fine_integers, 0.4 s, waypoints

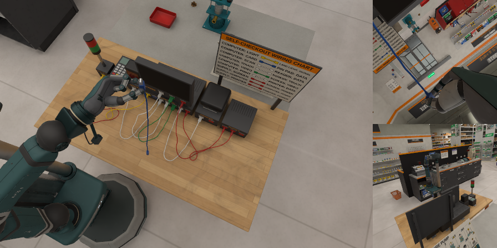R 308 478 1570, 86 48 16, -48 88 0, 2, tips 16 34 124, 16 58 126, 7 45 62. Base. Camera 543 266 2088, -15 31 -94, 90 43 0
30796,47788,157019,-3582,13760,4147,241,1567,3395,12430,1565,5783,12598,651,4488,6208,0,0,0

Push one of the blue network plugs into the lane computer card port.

30672,47936,157087,-3595,13775,4156,0,1667,4195,12230,1765,4883,12298,647,4494,6206,47,1,-4
